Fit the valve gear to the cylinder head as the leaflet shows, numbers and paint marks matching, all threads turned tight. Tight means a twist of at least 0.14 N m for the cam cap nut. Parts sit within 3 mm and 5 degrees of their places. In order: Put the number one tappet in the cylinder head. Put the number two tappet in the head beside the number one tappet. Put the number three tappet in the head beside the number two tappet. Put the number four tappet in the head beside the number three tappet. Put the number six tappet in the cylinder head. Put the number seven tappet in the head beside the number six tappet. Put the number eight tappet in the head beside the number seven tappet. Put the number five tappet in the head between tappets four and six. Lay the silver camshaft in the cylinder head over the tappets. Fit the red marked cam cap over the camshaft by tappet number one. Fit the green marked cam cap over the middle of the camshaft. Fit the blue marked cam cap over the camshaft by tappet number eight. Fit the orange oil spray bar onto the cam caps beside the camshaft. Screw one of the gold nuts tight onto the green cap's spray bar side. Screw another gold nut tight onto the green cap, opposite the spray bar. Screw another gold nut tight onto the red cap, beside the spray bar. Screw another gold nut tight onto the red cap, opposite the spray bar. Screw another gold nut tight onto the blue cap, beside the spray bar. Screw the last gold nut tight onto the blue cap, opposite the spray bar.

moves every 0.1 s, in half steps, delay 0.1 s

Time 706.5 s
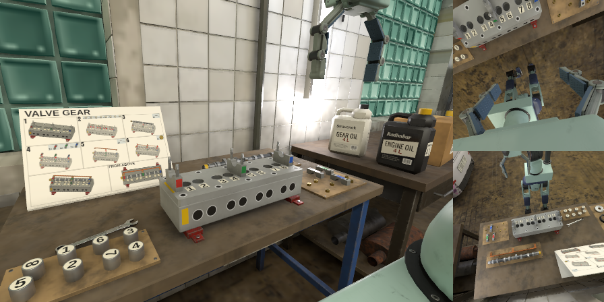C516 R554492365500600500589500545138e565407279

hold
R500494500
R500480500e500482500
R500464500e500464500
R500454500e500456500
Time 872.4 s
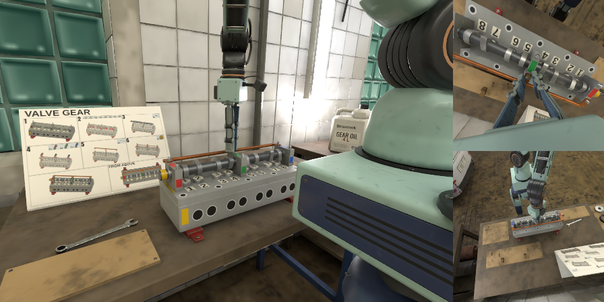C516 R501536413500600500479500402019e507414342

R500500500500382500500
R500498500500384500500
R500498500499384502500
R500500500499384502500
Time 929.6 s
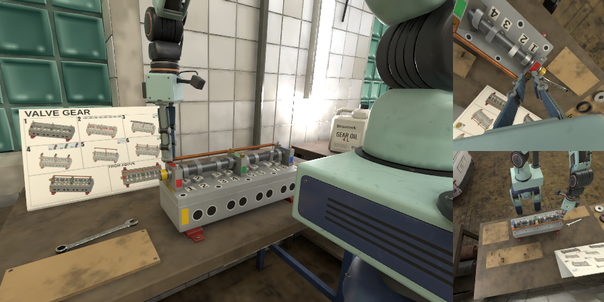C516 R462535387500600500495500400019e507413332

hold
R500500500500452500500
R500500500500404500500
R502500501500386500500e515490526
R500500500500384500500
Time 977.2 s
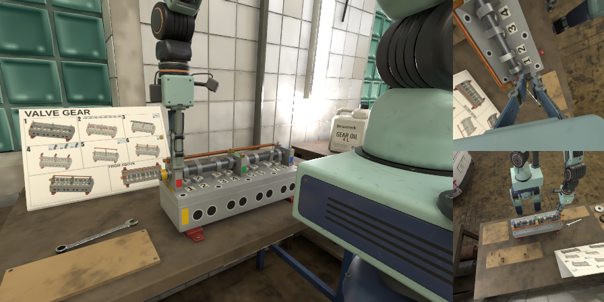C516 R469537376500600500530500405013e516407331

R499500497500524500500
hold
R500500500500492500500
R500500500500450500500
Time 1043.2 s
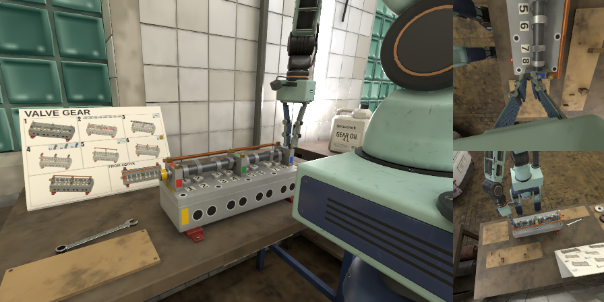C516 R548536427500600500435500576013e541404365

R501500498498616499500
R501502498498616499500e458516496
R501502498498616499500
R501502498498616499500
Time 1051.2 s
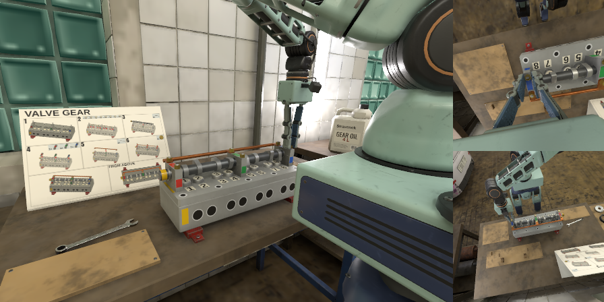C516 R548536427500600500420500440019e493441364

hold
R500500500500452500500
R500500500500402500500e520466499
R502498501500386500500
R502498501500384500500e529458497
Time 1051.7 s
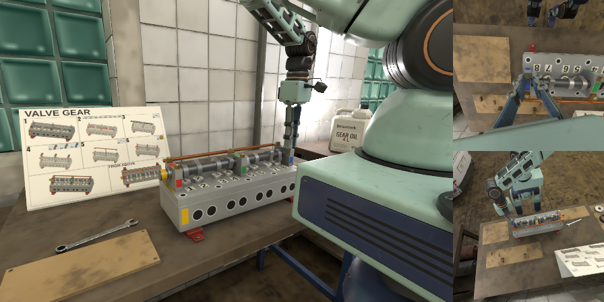C516 R548536427500600500445500416019e495437364

R500500500502384501500
R498500499502384501500e534458497
R500500500500384500500
R502500501500384500500e537460500
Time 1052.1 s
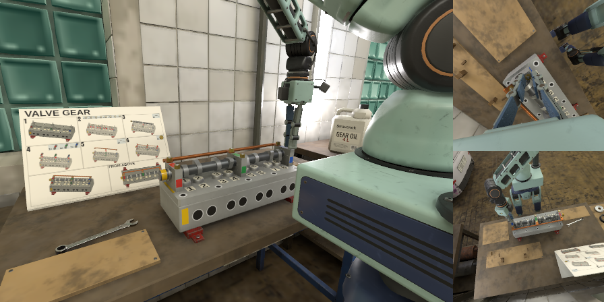C516 R548536427499600500530500404019e502428363

R500498500502384501500
R501498498502384501500
R500500500500386500500e545464501
R500500500500386500500
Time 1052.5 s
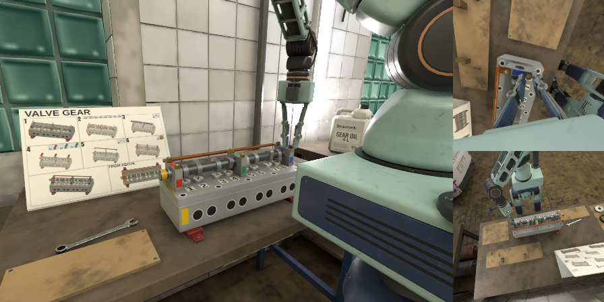C516 R548536427500600500587500452019e512418363

R500500500502386501500e545468501
R500498500502384501500
R500500500500384500500
R500500500500384500500e544478503
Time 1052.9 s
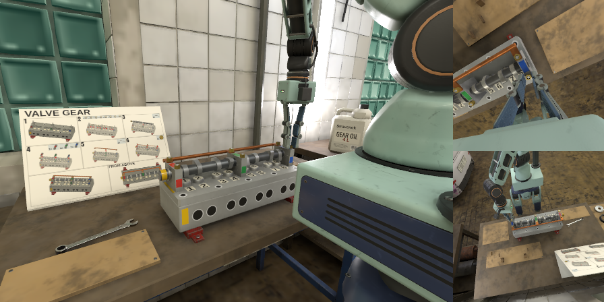C516 R548536427500600500589500545019e522411364

R500500500502386501500
R500500500502386501500
R500498500502384501500e540484503
R500498500500384500500
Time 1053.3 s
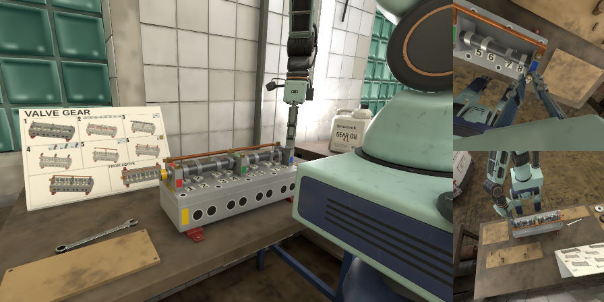C516 R548536427500600500522500597019e532407364

R500500500500384500500
R502500501502386501500
R500500500502386501500e530492501
R498498499500392500489
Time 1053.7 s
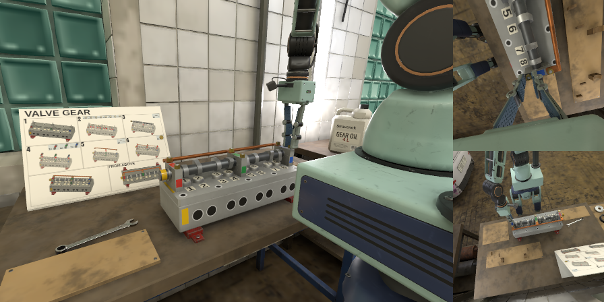C516 R548536427500600500440500580019e540404365

R498500499500432500500
R502500501500476500500
R500500500
hold
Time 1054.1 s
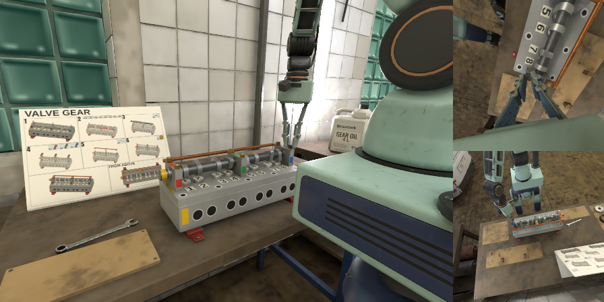C516 R548536427500600500408500539013e544403366

hold
R500500500500508500500
R500500500500548500500
R500500500500592500500
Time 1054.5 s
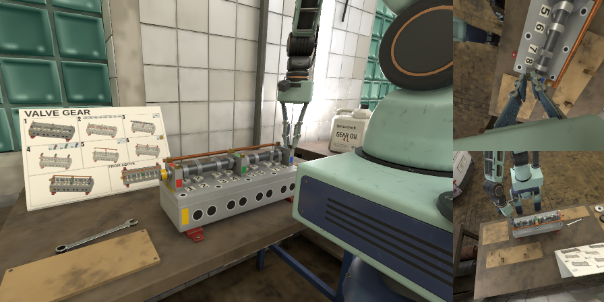C516 R548536427500600500411500546013e544403366

R500500500500612500500
R500500500500616500500
R500500500498616499500
R501500498498614499500e458514496
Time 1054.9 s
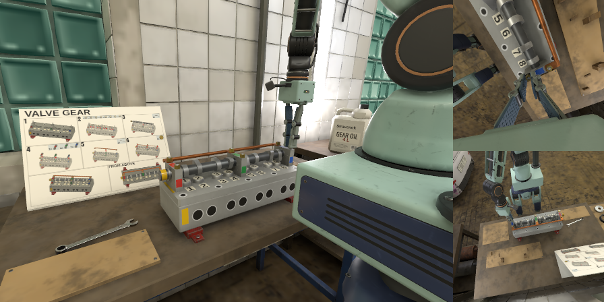C516 R548536427500600500474500596013e539404365

R501500498498616499500
R501500498498616499500
R501500498498616499500e453520498
R502502496498616499500
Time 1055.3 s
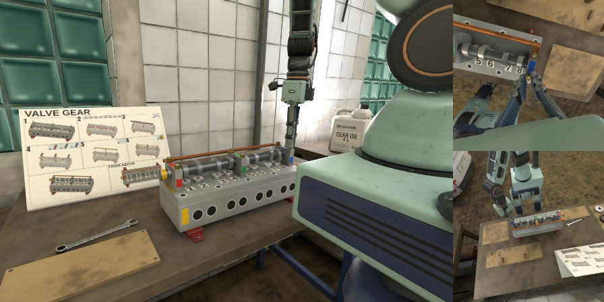C516 R548536428499600500558500582013e531407364

R502502496498614499500
R500502496498616499500e447530498
R500502496496614498500
R500502496496616498500e446538500
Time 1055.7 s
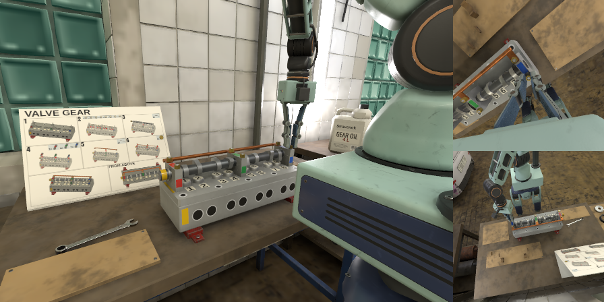C516 R548536428499600501600500509013e521412363

R500502496498616499500
R500502496498614499500e449542498
R497502497498614499500
R497502497498614499500
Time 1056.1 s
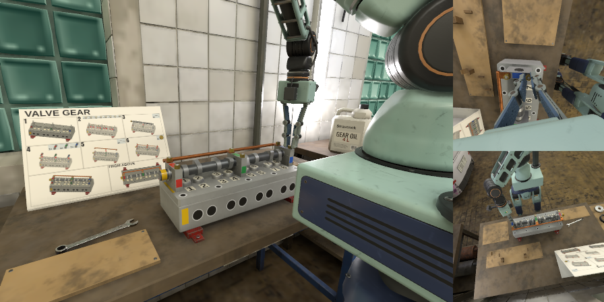C516 R548536428500600500571500430013e510420363

R497502497497616501500e455546503
R497502497497616501500
R496502498498616499500
R496502498498616499500e465548501
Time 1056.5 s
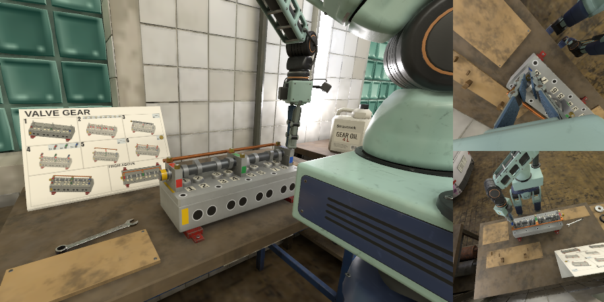C516 R548536427500600500491500400013e501429363

R498502499500614500500
R498502499500608500510e473542502
R498502499500568500506
R500502500498524499500
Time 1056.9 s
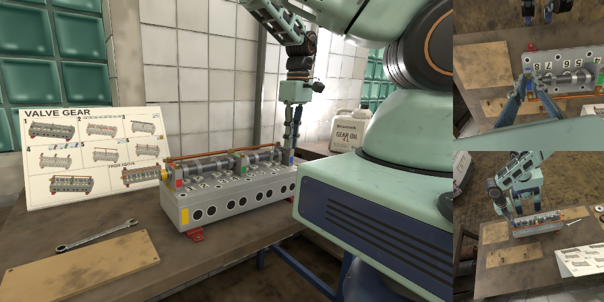C516 R548536427500600500422500437021e494439364

hold
R500500500500492500500
R500500500500450500500
R500500500500408500500e520468498
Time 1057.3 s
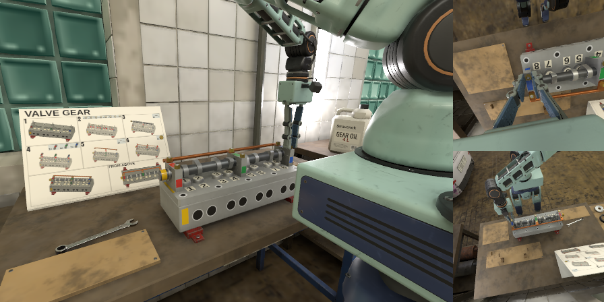C516 R548536427500600500421500439019e494440364

R500500500502388501500
R500500500502384501500e529458497
R501498498500384500500
R500500500500384500500e535458499
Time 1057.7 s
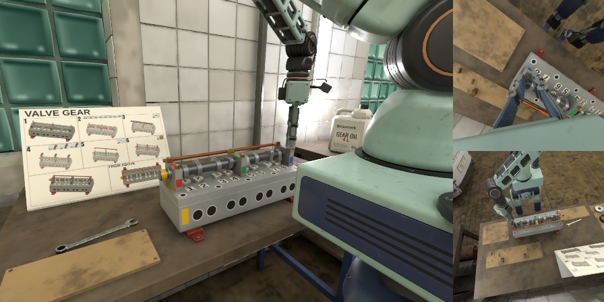C516 R548536427500600500496500400019e499432363

R500500500500384500500
R500500500502384501500e541458500
R498498499502384501500
R500500500500384500500
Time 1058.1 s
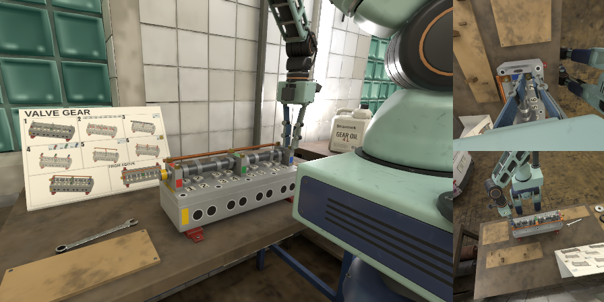C516 R548536427500600500575500434019e508422363

R500500500500386500500e544466503
R500500500500384500500
R501498498500384500500
R500498500502384501500e547472502
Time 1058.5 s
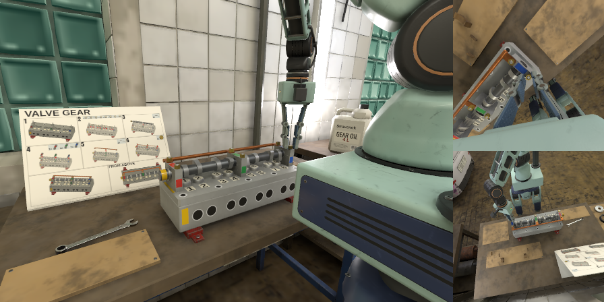C516 R548537427500600500600500503019e518414364

R500500500502386501500
R498500499500384500500
R500498500500384500500e542482502
R500500500500384500500
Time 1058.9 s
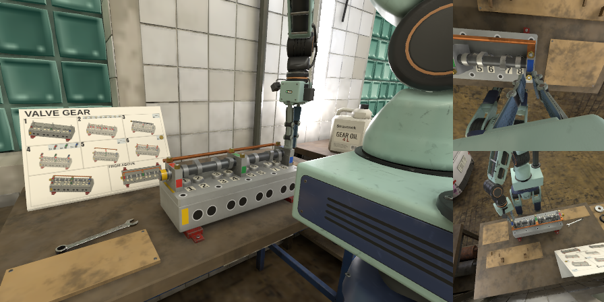C516 R548536427500600500553500585019e528408364

R500500500502384501500
R500498500502384501500
R500500500500386500500e531490504
R500500500500386500500
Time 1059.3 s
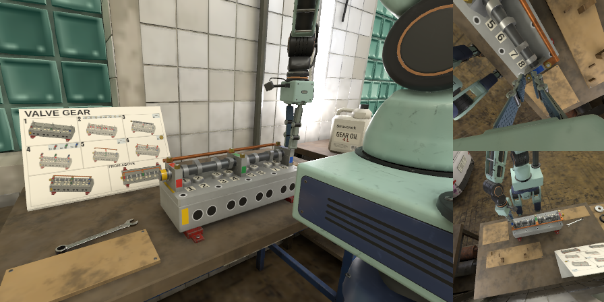C516 R548536427500600500479500598019e538405365

R499500502500384500500
R502500501502392501489
R500500500502432501500
R500498500500476500500
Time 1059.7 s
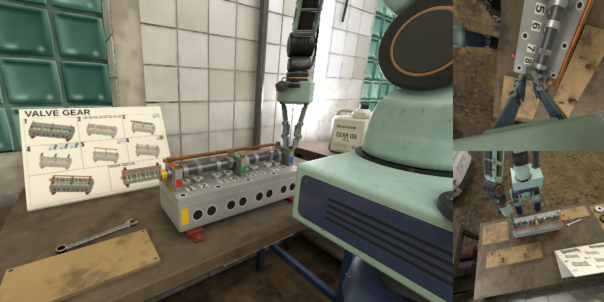C516 R548536427500600500410500543015e545403366

hold
hold
hold
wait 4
R500498500500548500500
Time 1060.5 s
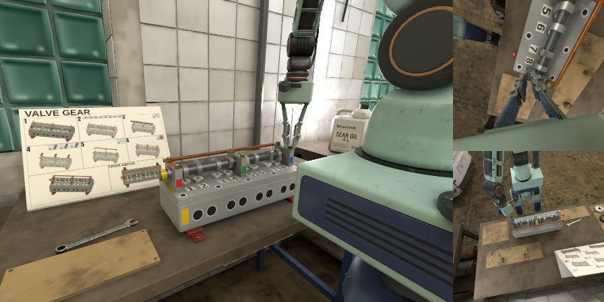C516 R548536427500600500408500539013e545403366

R500498500500598500500
R501498498500616500500e469506496
R501498498498614499500
R501498498498616499500
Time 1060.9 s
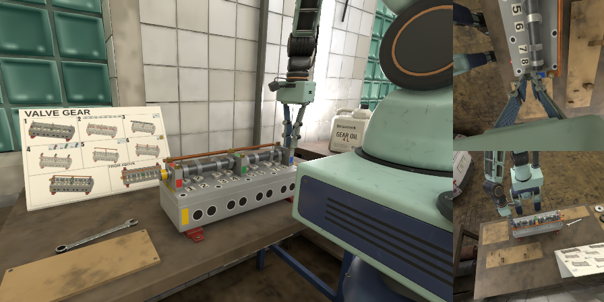C516 R548536427500600500444500583013e542404365

R501498498498616499500e461512495
R501498498498616499500
R501498498498614499500
R501498498498614499500e457518495
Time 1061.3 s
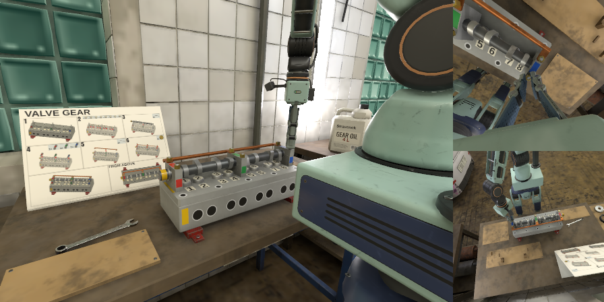C516 R548536427499600500528500596013e534406365

R501498498498616499500
R501500498498614499500e450524495
R502500496498616499500
R502500496498616499500
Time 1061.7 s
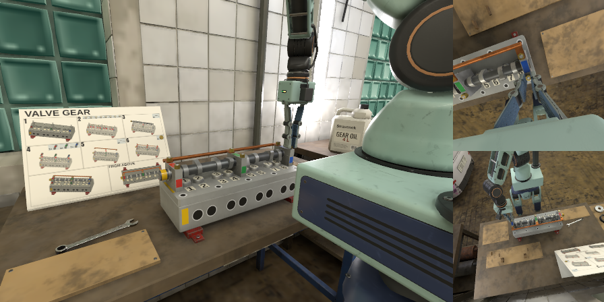C516 R548536427499600500591501541013e525410364

R499500497498616499500e447532498
R499500497498616499500
R499500497496614498500e446540500
R499500497498614499500
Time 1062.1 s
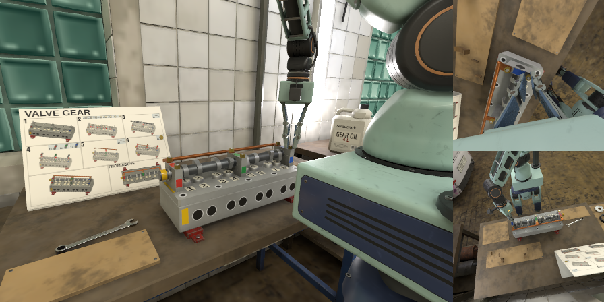C516 R548536427499600500590501456013e514417363

R499500497498616499500e452544500
R499500497498616499500
R499500497498614499500e459546500
R499500497498616499500
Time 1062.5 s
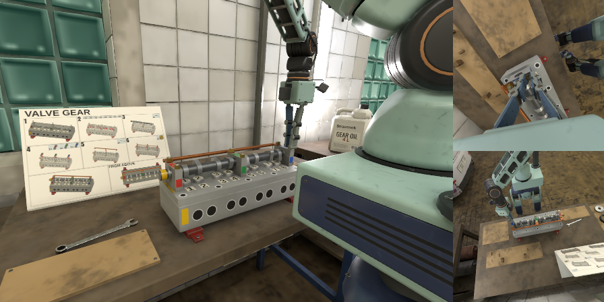C516 R548536427500600500524500403013e504426363

R498500499498616499500e464546503
R500500500498614499500
R500500500498608499510e472542504
R500500500500566500506
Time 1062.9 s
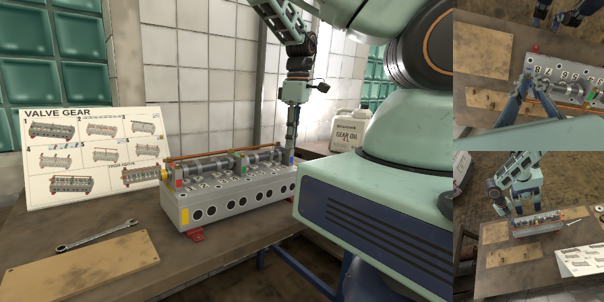C516 R548536427500600500450500413013e496435364

R500500500500522500500
hold
R503500499501492498500
R501502498501452498500
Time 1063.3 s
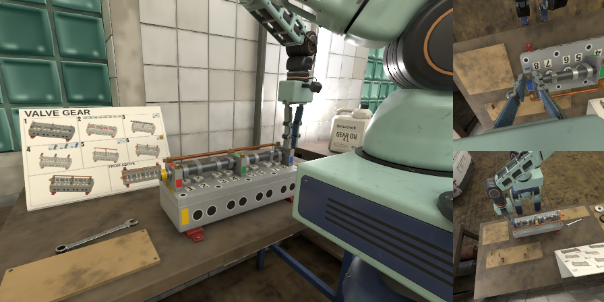C516 R548536427499600500420499440019e494439364

R500500500500408500500e520468498
R502500501500388500500
R500500500500386500500e531458498
R498500499500384500500
